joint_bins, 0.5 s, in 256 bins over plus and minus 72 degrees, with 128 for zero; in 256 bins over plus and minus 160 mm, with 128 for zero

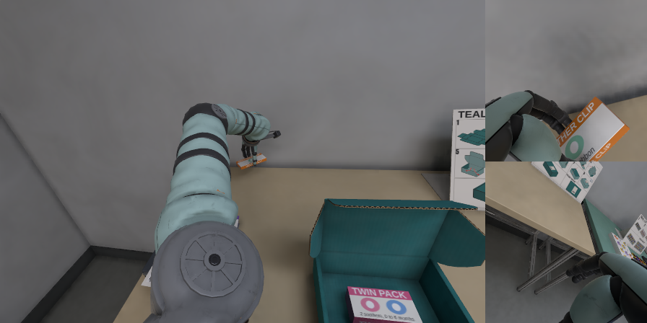R joints 22 75 -3 127 99 -87 45, 430 -298 163, 0 0 -100, 90 43 0, 81, tips 13 -11 103, 18 89 104, 3 90 105. L joints 79 100 -119 55 107 -55 92, 317 820 99, 0 0 -100, 10 -99 0, 43, tips 13 -7 105, 18 -62 105, 4 -62 105. Torso joints 253. Base. Head 71 29. Camera 83 87 553, 23 83 -51, 94 -32 -11

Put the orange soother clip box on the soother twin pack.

128 128 128 128 128 128 128 255 128 128 128 128 128 128 128 128 128 129 129 128 130 126 127 130 88 128 128 128 128 128 128 128 128 128 128 128 127 128 128 128
